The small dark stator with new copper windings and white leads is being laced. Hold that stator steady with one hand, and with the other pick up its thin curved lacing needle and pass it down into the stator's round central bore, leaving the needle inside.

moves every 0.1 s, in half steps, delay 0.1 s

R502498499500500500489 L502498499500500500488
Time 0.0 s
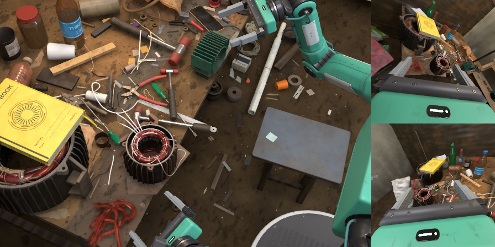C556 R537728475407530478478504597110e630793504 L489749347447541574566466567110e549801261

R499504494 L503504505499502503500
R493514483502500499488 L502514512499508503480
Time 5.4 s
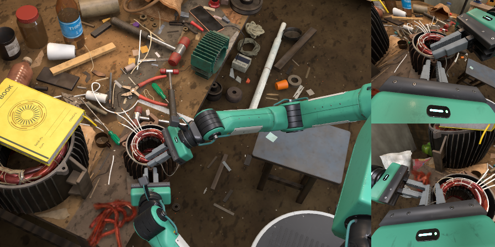C556 R484802408419550470465500594013e605814461 L486809407495540591600500505016e551819296

R503506501
hold
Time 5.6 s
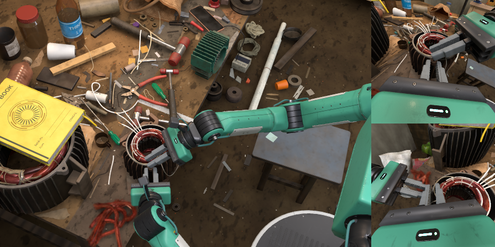C556 R483803408419550470465500594013e605815461 L486809407495540591600500505016e551819296

hold
R501498502500500500487
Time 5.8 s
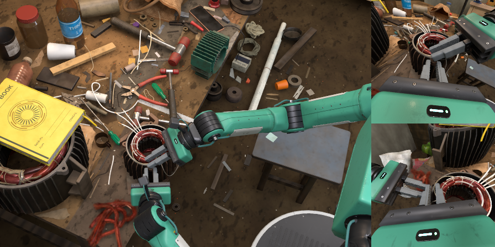C556 R484803408419550470465500594013e605815461 L486809407495540591600500505016e551819296

hold
hold
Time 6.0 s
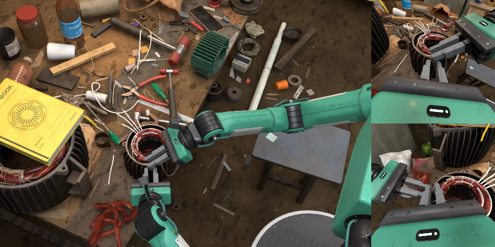C556 R484803407419550469465501594004e605815461 L486809407495540591600500505016e551819296

hold
hold
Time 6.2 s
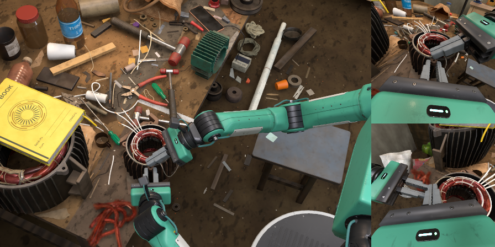C556 R484803408419550470465500594001e605815461 L486809407495540591600500505016e551819296

R501496502
R501490502
R503478501
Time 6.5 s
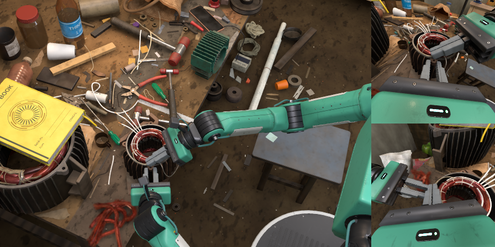C556 R483803408419550470465500594001e605815461 L486809407495540591600500505016e551819296

R503472501
R503476501
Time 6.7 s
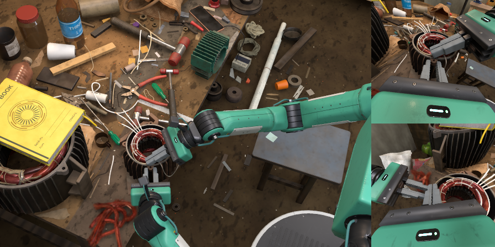C556 R483801408419550470465500594001e604814461 L486809407495540591600500505016e551819296

R503482501
hold
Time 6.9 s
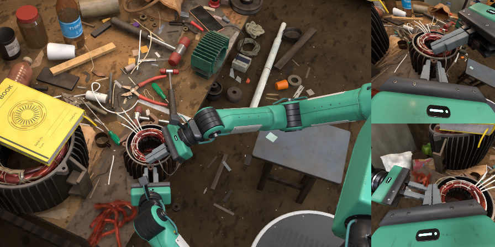C556 R483799408419550470465500594001e603813461 L486809407495540591600500505016e551819296

R501494502
hold
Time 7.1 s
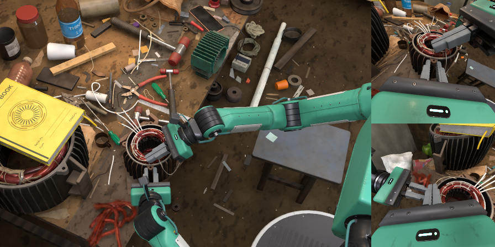C556 R484798408419550470465500594001e603813461 L486809407495540591600500505016e551819296

hold
R501496506497504495500e496500489
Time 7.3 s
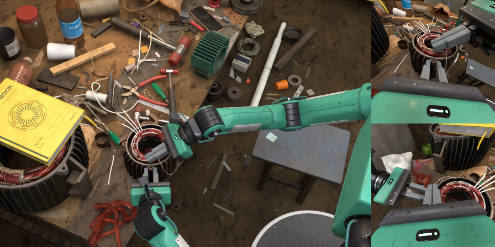C556 R483797408419550470465500594001e603813461 L486809407495540591600500505016e551819296

R501494513493510488500
R500492516490516483500
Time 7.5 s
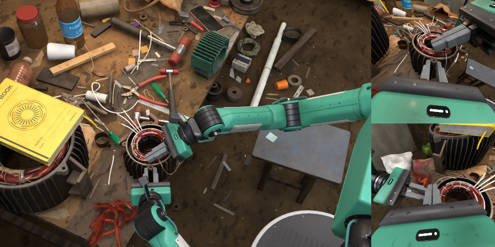C556 R483797409419551470466501594001e602813461 L486809407495540591600500505016e551819296

R499490519485518478500
R498490517483520475500
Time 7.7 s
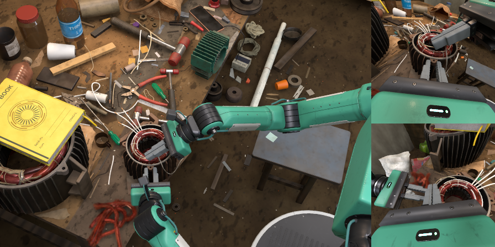C556 R483797410421555473472507596001e601812459 L486809407495540591600500505016e551819296

R498492517483520475500
R498492517485520474500
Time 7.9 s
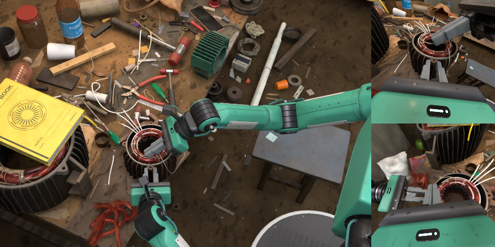C556 R483796412425561475480515597001e598811457 L486809407495540591600500505016e551819296

R501494518485520474500e470474501
R502494515484522477500e472468516
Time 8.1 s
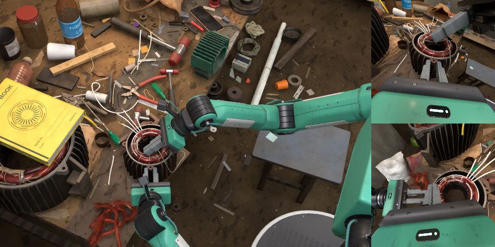C556 R482795414429566477489522597001e595809455 L486809407495540591600500505016e551819296

R502494515484522477500e473462522 L504500502498502501500
R501494513483520475500e471462519
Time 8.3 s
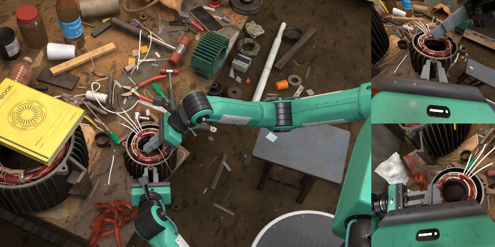C556 R482795415433571478499528596001e592805457 L486809407495540591600500505016e551819296

R501496513485520474500e472470504
R501502511485520474500e476480490 L504500502500500500500
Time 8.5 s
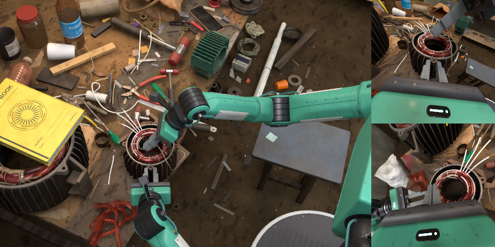C556 R482794417439576479509534594001e589801459 L486809407496541591600500505016e551819296

R502508508483520475500e480484486
R500516509484520477500e484480495
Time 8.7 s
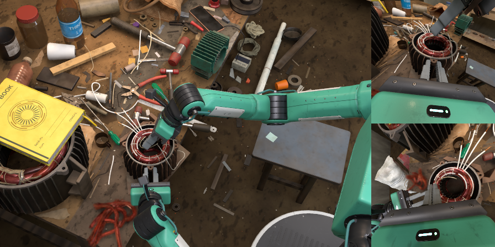C556 R482795418445581479520537591001e586799458 L486809407496540591600500505016e551819296

R500526512486520476500e485478506
R500534512483520475500e488484500
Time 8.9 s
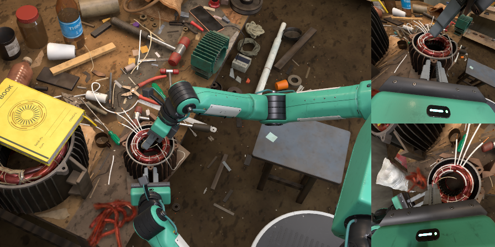C556 R481796419451584478530540586001e585797458 L486809407496540591600500505016e551819296

R499538510483520475500
R502540508484520477500
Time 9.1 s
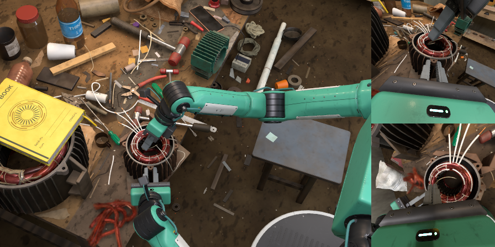C556 R481800420458587477541542581001e583796458 L486809407496540591600500505016e551819296

R504544507484520477500
R504548507489516481500
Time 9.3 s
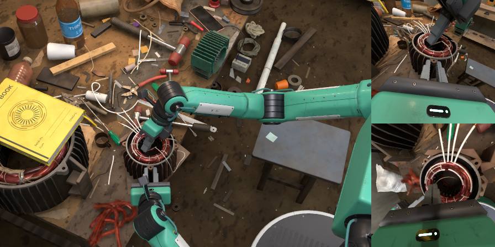C556 R481805421464590474551542575001e583795456 L486809407496540591600500505016e551819296

R502548503492510486500
R503542501496506493500
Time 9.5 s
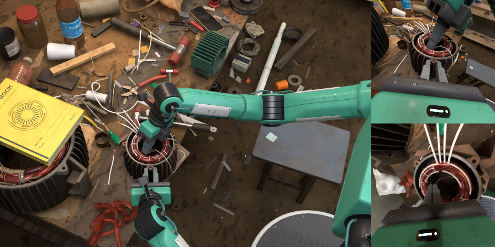C556 R481810422469591472559541570001e583796455 L486809407496540591600500505016e551819296

R504536500
R504520500
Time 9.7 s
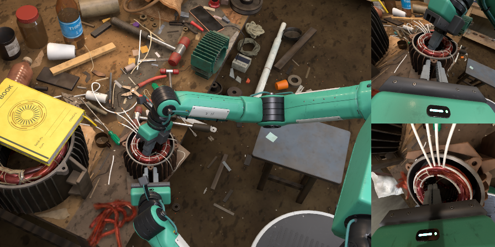C556 R481815422472591471562540568001e583797454 L486809407496540591600500505016e551819296

hold
R503498501
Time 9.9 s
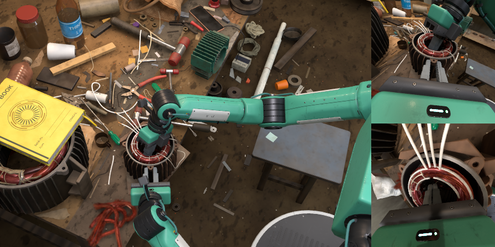C556 R481818422472592471562540567001e584798454 L486809407496540591600500505016e551819296

hold
R503498501498500501512
hold
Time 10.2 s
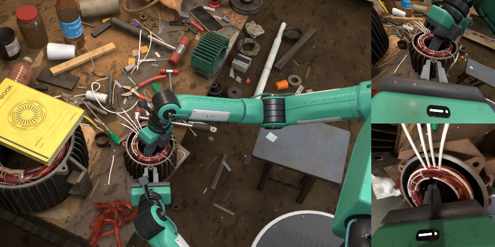C556 R481818421471591471562540568001e584798454 L486809407496540591600500505016e551819296

hold
hold
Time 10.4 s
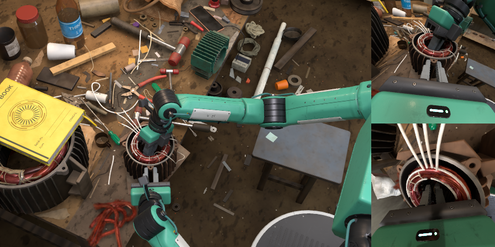C556 R482818422472591471562541567012e584798454 L486809407496540591600500505016e551819296

R499494498
R502484499501498502500
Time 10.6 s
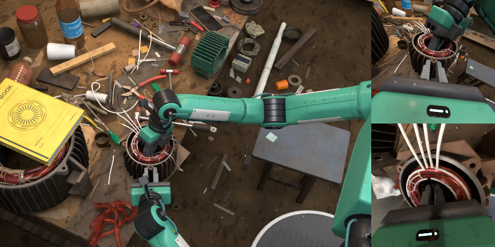C556 R482818422472591471562540567012e584798454 L486809407496540591600500505016e551819296

R503472501503496505500
R507458505504496507500 L504500502
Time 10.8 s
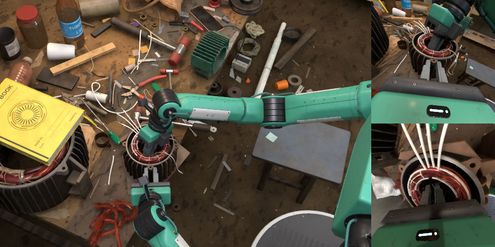C556 R482817422471592472561540568013e584798454 L486809407496540591600500505016e551819296

R512450509504494507500e498496508 L504500502498500501519
R513444511503494510500
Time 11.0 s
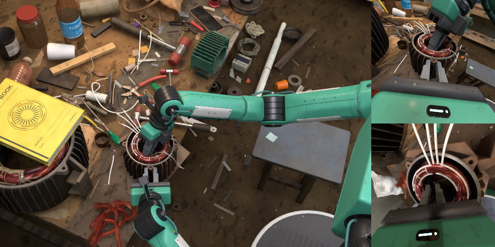C556 R482812423469591473559541570013e584797456 L486809407496540591600500505017e551819296

R511444507503492510503
R516442507507490512500e501478538 L502494492
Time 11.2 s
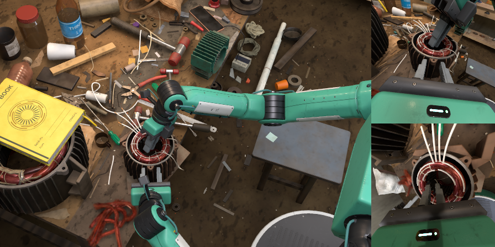C556 R483806424467590473555542572013e584797457 L486810407496541591600500505035e551819296

R521442504511488515522e506478547 L503492477500500500512
R530442504514484520500 L504482459
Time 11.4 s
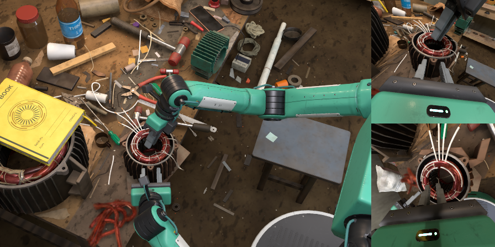C556 R485800424463589475550542575026e584795460 L486809406496541591600500505045e551819295

R534440499513482523523 L505470444500500500513
R536438498514480524500 L504456434
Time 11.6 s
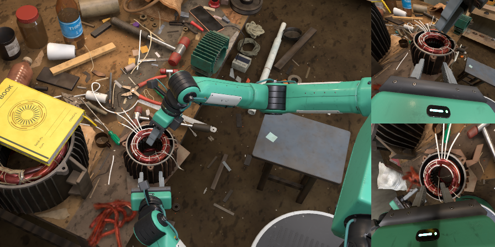C556 R488794424458588477542542581048e585794465 L487807401495541591600500505057e552819292

R536440498515480522500 L505446433
R530452499513484518500 L505450444
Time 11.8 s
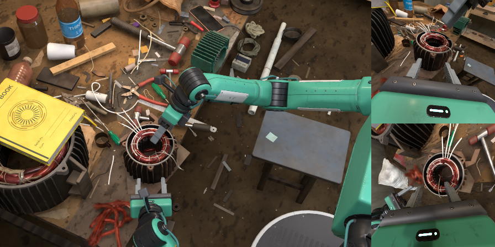C556 R492788424452585478532541586060e587794469 L487802393495541591600500505060e552817286

R521466500508490514500 L505464460e497490479
R510482501504494507500 L503482480
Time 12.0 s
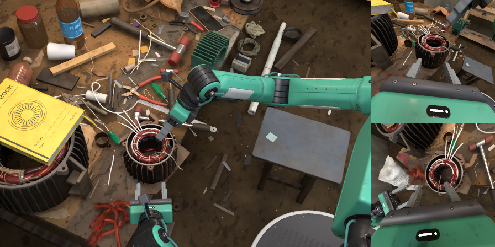C556 R495783424448583479525539589060e589793472 L487797388495541591600500505060e551815281

R504492500501498502500 L502492495
R503498501
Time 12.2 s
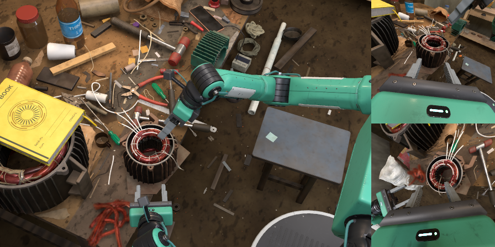C556 R495781424446582479523538590060e589793473 L487796386496541591600500505060e552815280

R503500501
hold
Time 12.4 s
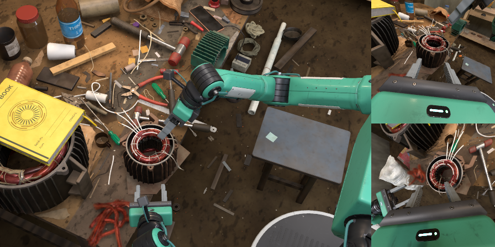C556 R495782424447582479523538590060e589793473 L487796386496541591600500505060e551815280

hold
hold
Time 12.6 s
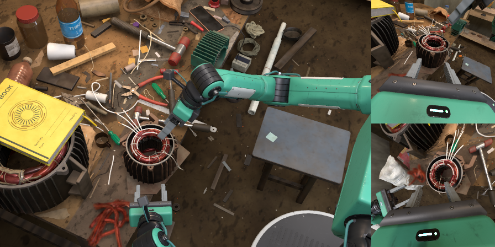C556 R495782424447582479523538589060e589793473 L487796386496541591600500505060e552815280

hold
hold
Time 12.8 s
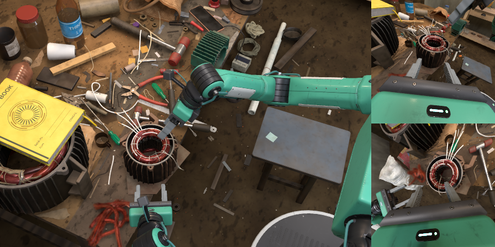C556 R495782424447582479523538589060e589793473 L487796386496541591600500505060e552815280

hold
hold
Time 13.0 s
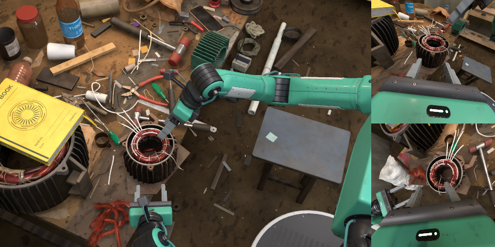C556 R495782424447582479523538589060e589793473 L487796386496541591600500505060e552815280

done
